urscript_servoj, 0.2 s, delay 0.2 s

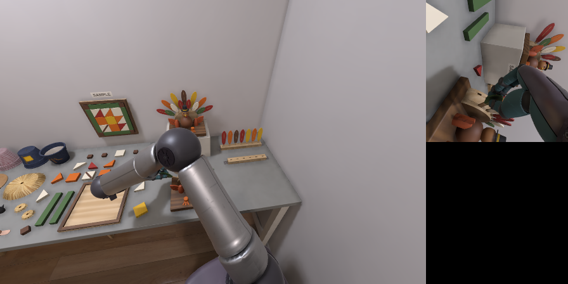R joints -25 47 29 85 -80 95 68, 522 181 110, -10 -82 -56, 99 -15 4, 0, tips 15 38 124, 24 52 126, 6 52 125, -10 43 56, -22 42 51. Torso joints 546. Base. Head -20 40. Camera 22 127 681, 72 -26 -64, -34 -94 0
servoj([-0.4370, 0.8198, 0.5031, 1.4915, -1.3948, 1.6525, 1.1799])
rq_move(255)
set_thumb([0.015, 0.038, 0.124])
set_index([0.024, 0.052, 0.126])
set_middle([0.006, 0.052, 0.125])
set_ring([-0.010, 0.043, 0.056])
set_little([-0.022, 0.042, 0.051])
set_torso([0.546])
set_base([0.000, 0.000, 0.0000])
set_head([-0.3416, 0.6971])

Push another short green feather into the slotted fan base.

servoj([-0.4066, 0.8161, 0.5164, 1.5312, -1.4109, 1.6391, 1.2045])
set_thumb([0.018, 0.056, 0.117])
set_index([0.021, 0.043, 0.122])
set_middle([0.005, 0.044, 0.121])
set_little([-0.021, 0.042, 0.051])
set_head([-0.3388, 0.6985])
